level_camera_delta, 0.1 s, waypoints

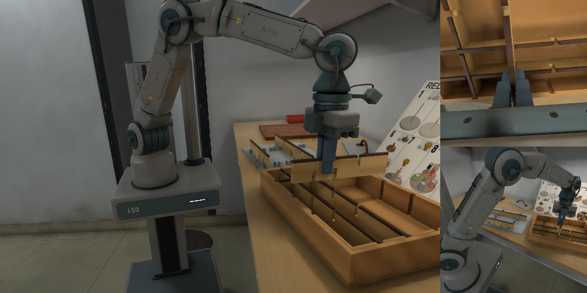R 208 196 490, -4 100 -1, 22 0 -98, 5. Base. Camera 313, -2 27 96, 100 6 0

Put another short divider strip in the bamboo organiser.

R502517500500500500495 B500500500
